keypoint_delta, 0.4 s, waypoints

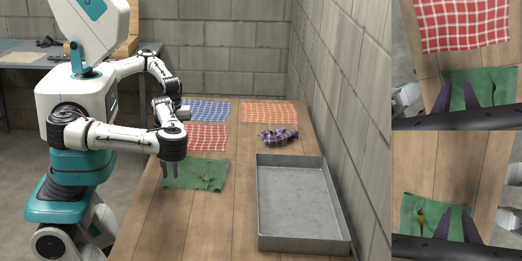R -90 820 1454, 9 100 -1, -99 9 10, 26. L -72 820 1672, 9 100 -1, 99 -9 -10, 26. Base. Camera 876, 0 41 91, 100 0 0

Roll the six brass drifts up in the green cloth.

R491506503480506502480498502 L493506499478506504477497504 B500500500
